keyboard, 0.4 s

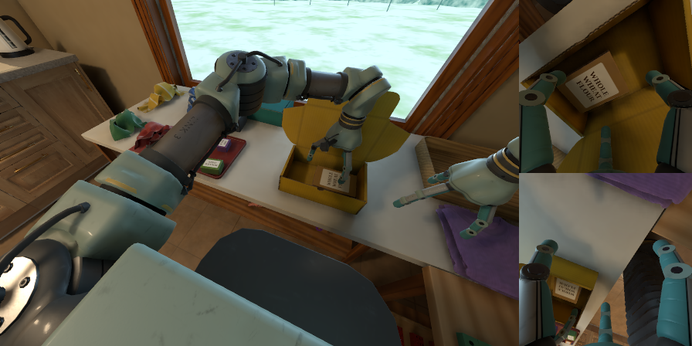R 425 373 223, -2 99 14, -52 11 -85, 142, tips 0 -82 147, 71 41 147, -70 41 147. L 236 407 397, 0 100 0, -92 0 38, 126, tips 0 71 147, 61 -35 147, -62 -35 147. Base. Head 23 49. Camera 521, 0 75 66, 100 0 0

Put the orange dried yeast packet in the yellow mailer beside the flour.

L> a47 r5 w11 e5 x22 thumb 0 -13 0 index -10 5 0 middle 10 5 0
